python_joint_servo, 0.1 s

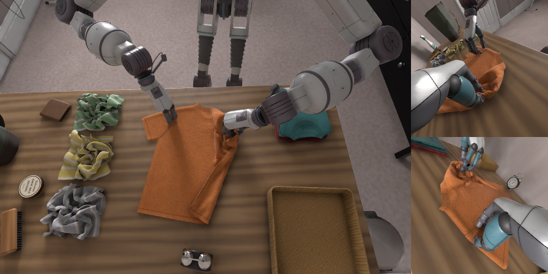R joints 50 58 -49 133 41 -61 23, 518 -138 801, 0 0 -100, 76 65 0, 26, tips 22 35 153, 30 83 154, 6 81 154. L joints 64 54 -49 115 85 -68 -38, 574 154 836, -1 1 -100, -10 100 1, 0, tips 21 -47 154, 30 -66 156, 6 -61 154. Torso joints 446. Base. Camera 964 157 1641, -39 -13 -91, -19 98 -6
right.servo_j([0.881, 1.008, -0.862, 2.314, 0.712, -1.062, 0.408])
right.gripper.move(0.026)
right.move_thumb(0.022, 0.035, 0.153)
right.move_index(0.030, 0.083, 0.154)
right.move_middle(0.006, 0.081, 0.154)
left.servo_j([1.114, 0.937, -0.853, 2.013, 1.477, -1.185, -0.666])
left.gripper.move(0.000)
left.move_thumb(0.021, -0.047, 0.154)
left.move_index(0.030, -0.066, 0.156)
left.move_middle(0.006, -0.061, 0.154)
torso.move(0.446)
base.move(0.000, 0.000, 0.000)

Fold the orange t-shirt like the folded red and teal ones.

right.servo_j([0.879, 1.007, -0.863, 2.311, 0.711, -1.061, 0.407])
right.gripper.move(0.027)
right.move_thumb(0.022, 0.036, 0.152)
right.move_index(0.030, 0.084, 0.154)
right.move_middle(0.006, 0.082, 0.154)
left.servo_j([1.094, 0.960, -0.857, 2.005, 1.488, -1.164, -0.699])
left.move_thumb(0.026, -0.089, 0.134)
left.move_index(0.028, -0.036, 0.142)
left.move_middle(0.007, -0.051, 0.148)
